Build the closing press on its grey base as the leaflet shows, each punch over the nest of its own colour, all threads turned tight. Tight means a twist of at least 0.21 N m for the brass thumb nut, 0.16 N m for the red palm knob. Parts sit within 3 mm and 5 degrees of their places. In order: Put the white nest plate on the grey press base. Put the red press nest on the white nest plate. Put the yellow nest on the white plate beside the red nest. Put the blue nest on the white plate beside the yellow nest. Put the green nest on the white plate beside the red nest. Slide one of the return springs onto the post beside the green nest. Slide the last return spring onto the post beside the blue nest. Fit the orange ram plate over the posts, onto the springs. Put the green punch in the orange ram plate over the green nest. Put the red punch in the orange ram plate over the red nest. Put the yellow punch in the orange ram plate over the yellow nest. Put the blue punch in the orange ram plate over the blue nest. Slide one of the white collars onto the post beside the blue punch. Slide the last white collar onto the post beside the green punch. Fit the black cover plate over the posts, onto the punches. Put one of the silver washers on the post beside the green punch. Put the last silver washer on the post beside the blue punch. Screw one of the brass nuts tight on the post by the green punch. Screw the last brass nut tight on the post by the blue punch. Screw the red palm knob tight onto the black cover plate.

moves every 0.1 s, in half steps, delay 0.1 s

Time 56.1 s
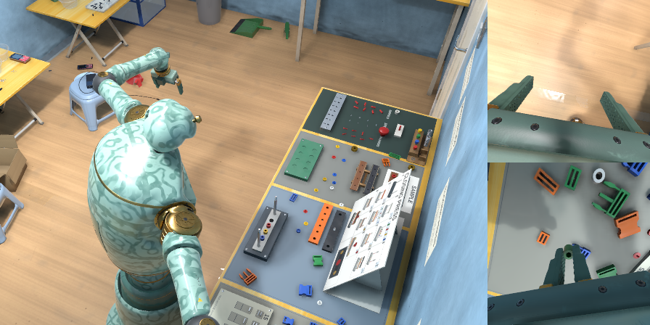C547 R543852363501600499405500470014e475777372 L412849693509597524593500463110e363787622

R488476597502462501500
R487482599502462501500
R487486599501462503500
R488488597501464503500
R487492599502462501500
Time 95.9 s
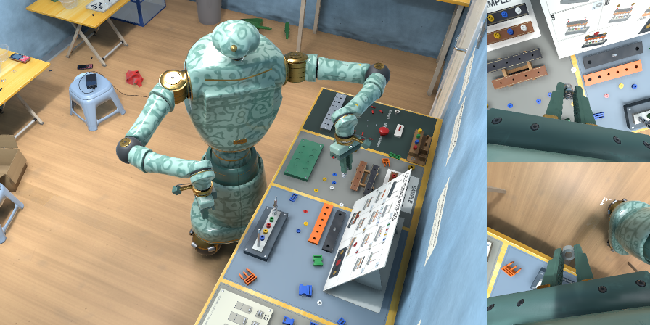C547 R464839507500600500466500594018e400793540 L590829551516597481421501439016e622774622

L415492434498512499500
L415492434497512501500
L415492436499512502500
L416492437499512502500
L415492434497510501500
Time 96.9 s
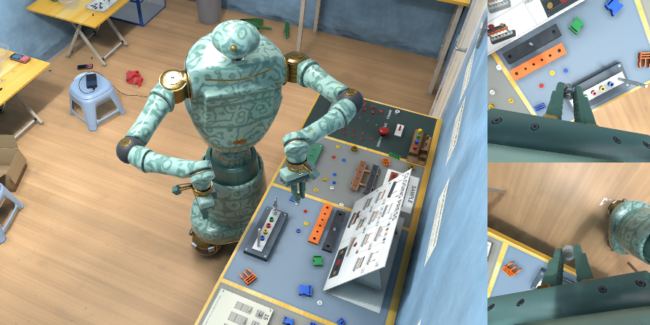C547 R464839507500600500466500594018e400793540 L543826514512597478409501458016e588770578

L417494435497512501500
L419496436498512499500
L422500439498512499500
L429500443497510501500
L451502459497506501500
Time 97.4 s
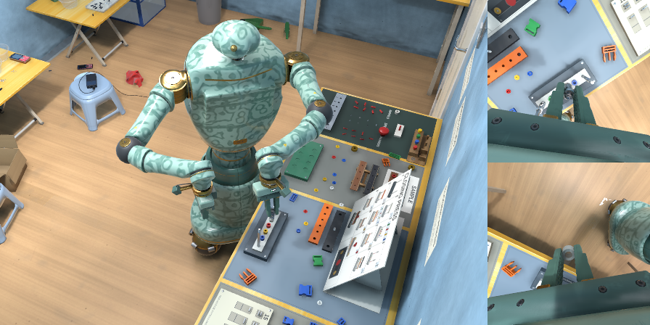C547 R464839507500600500466500594018e400793540 L519825497509597477405501468016e559774567

L470504474498504499500
L489502486
hold
hold
hold
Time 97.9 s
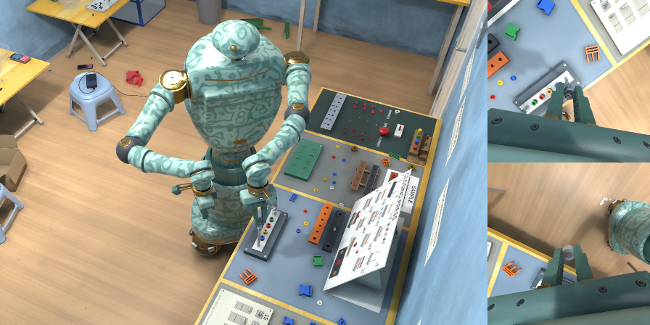C547 R464839507500600500466500594018e400793540 L511826490508597476404501471016e543776566

hold
hold
hold
L501498503
hold
hold
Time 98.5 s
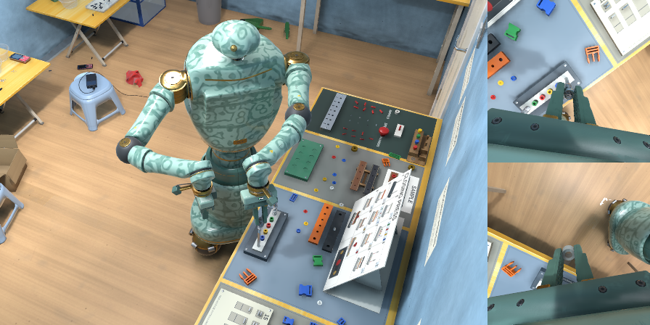C547 R464839507500600500466500594018e400793540 L512826490508597476404501471016e544776566

hold
L497506501
L497514503
L497524503
L499532502
L499544502
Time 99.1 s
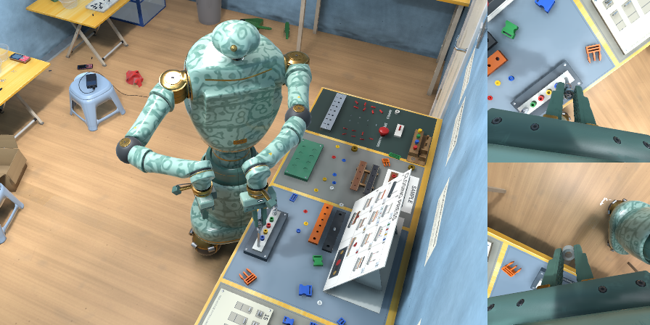C547 R464839507500600500466500594018e400793540 L511830491508597476404501471016e544777566

L502556501
L500560500
L499558502
L499556502
L499550502
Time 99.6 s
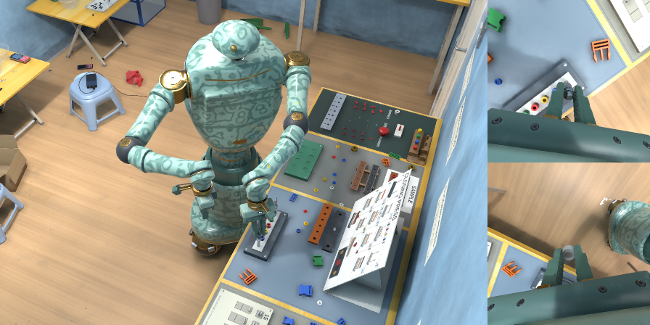C547 R464839507500600500466500594018e400793540 L511844491508597476404501471016e543786566

L499536502
L499522502
L501510503
hold
hold
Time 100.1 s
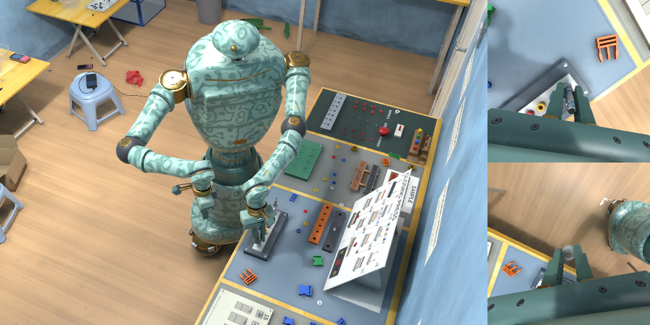C547 R464839507500600500466500594018e400793540 L511853490508597476404500471016e541791567

L499500502500500500510
L499500502500500500508
hold
hold
L502494501
L502478501
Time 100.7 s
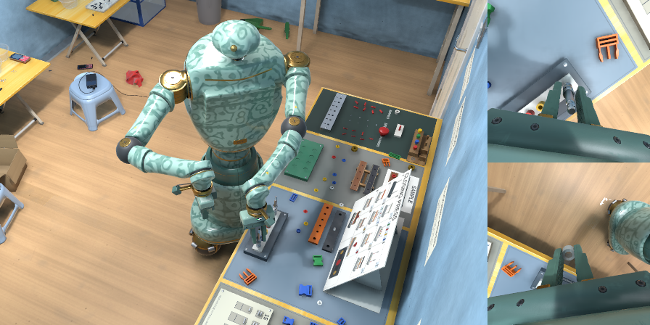C547 R464839507500600500466500594018e400793540 L511854491508597476404501471024e541791567

L500460500e508472497
L501440503
L503422503500502500500
L510410507502504501500
L521404512504508502500
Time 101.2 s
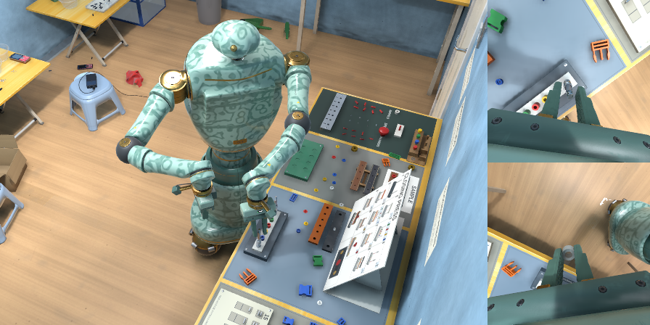C547 R464839507500600500466500594018e400793540 L511844491508597475404501471024e545783566

L539410521505514502500
L556426531508520501500
L575460538510524502500
L588492543511528500500e601496523
L591522547513532501500
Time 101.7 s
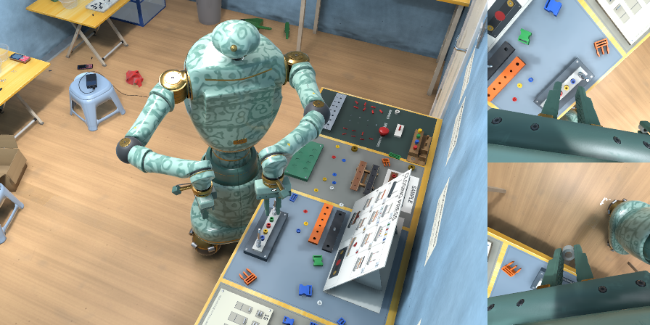C547 R464839507500600500466500594018e400793540 L524821497503598480401500486024e563774568

L586540547513530501519
L583554545512528499500
L580562542512526499500
L574564539512524499500
L571568538510524498500
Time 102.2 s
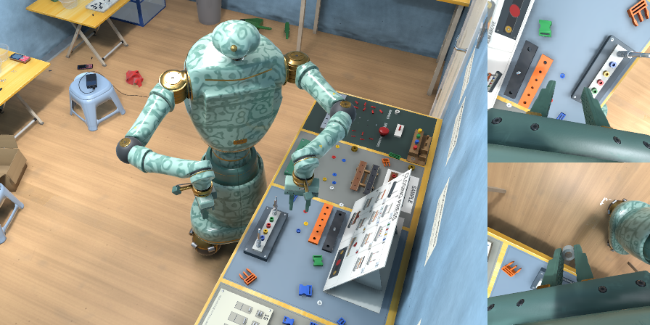C547 R464839507500600500466500594018e400793540 L547832509499599489401500514043e586781576

L569572537510524498500
L565572535508522497500
L561570531507520499500
L553568528507518499500
L538552519503512497500
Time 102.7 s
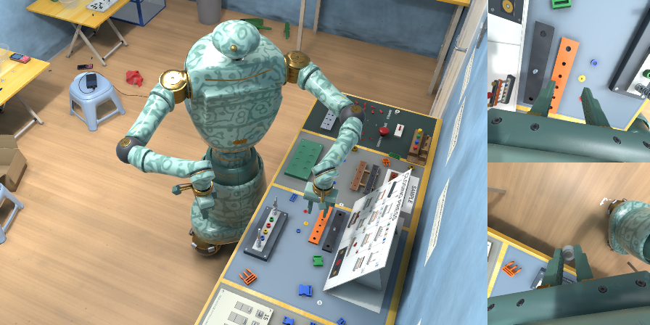C547 R464839507500600500466500594018e400793540 L565851518499600498406500535043e597793585

L521534512502506496500
L508516506
L502502501500500500500
L499498502
hold
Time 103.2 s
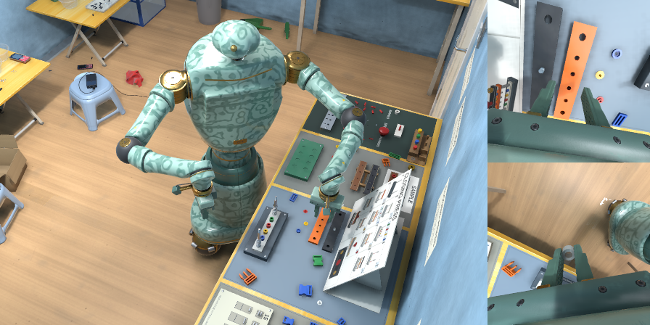C547 R464839507500600500466500594018e400793540 L571860521500600500409500541043e599797588

L499502502
L497514501
L493526501
L495532502
L497532501
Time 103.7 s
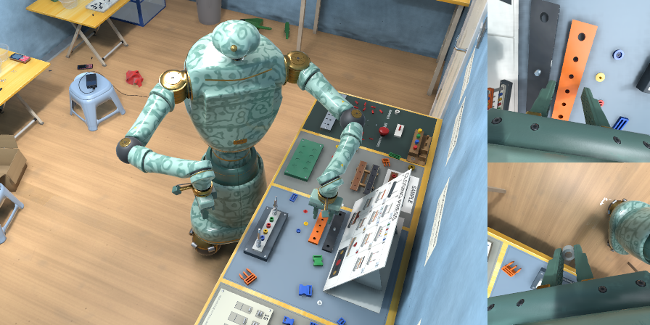C547 R464839507500600500466500594018e400793540 L570864521500600500409500541043e598799588

L500528500
L500522500
L499512502
hold
hold
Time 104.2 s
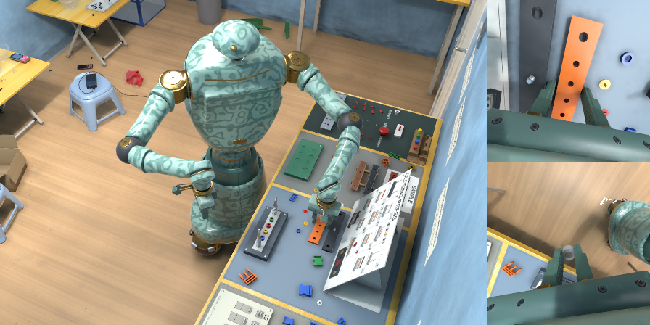C547 R464839507500600500466500594018e400793540 L570870521500600500409500541043e596803588

L500498500500500500460
L500498500500500500460
L500498500500500500490
L500498500500500500490
L499498502500500500490
L499498502
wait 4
L499478502
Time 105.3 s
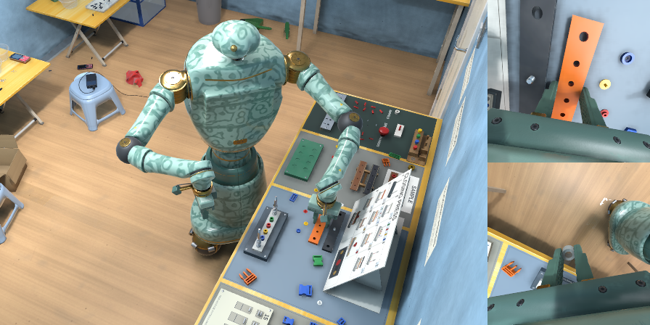C547 R464839507500600500466500594018e400793540 L570870521500600500409500541035e596803588

L496456500
L481434498
L464422497
L447418496
L434422495
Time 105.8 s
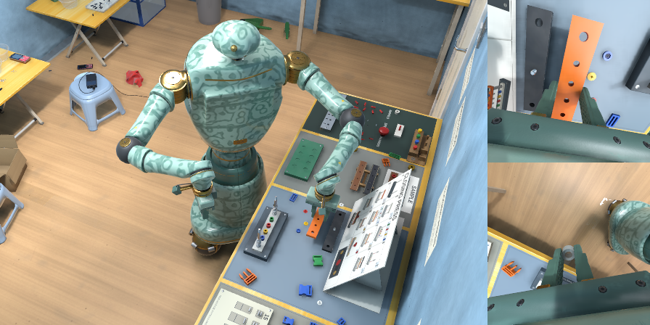C547 R464839507500600500466500594018e400793540 L566857521500600500409500541035e597796586

L426428494
L424434495
L420436493
L418440492
L414446493
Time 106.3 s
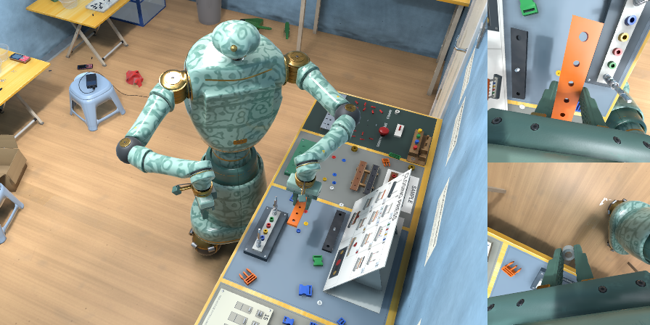C547 R464839507500600500466500594018e400793540 L546838519500600500409500541035e588785578

L411452494
L407458492
L407468492
L416490493499498502500
L430512495
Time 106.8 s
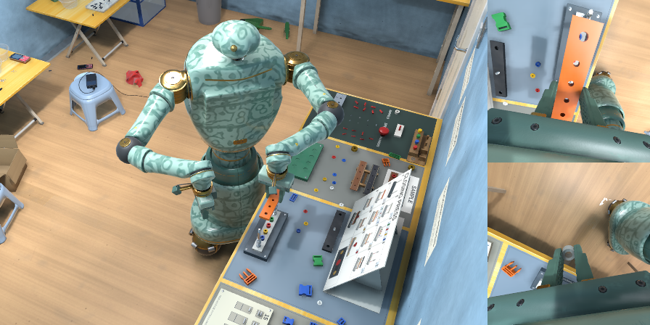C547 R464839507500600500466500594018e400793540 L522826516500600500409500541035e570776570

L457524499
L482526501
L497514501
hold
L499498502
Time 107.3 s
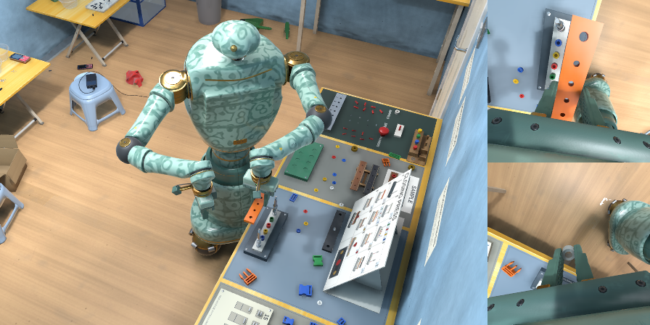C547 R464839507500600500466500594018e400793540 L511831516500600500408500540035e562779568

hold
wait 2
L516502489
L530508476
L534514471
L531518474
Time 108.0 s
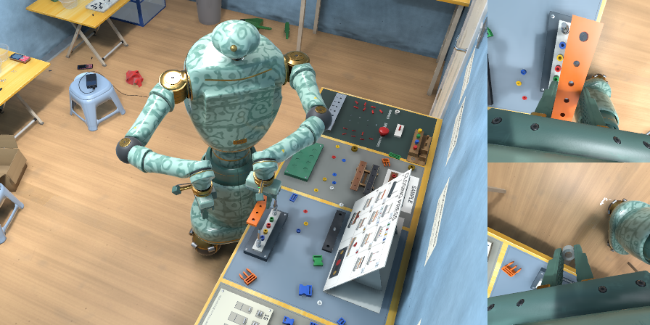C547 R464839507500600500466500594018e400793540 L514833513499600500408499540035e563780568

L518518484
L506516496
L500512500
L499510502
L499506502
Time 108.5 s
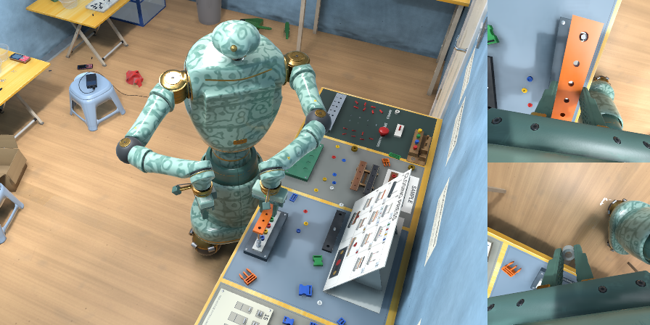C547 R464839507500600500466500594018e400793540 L519838509499600500408500540035e562783568

hold
hold
hold
L500506500
L500516500
L499518502
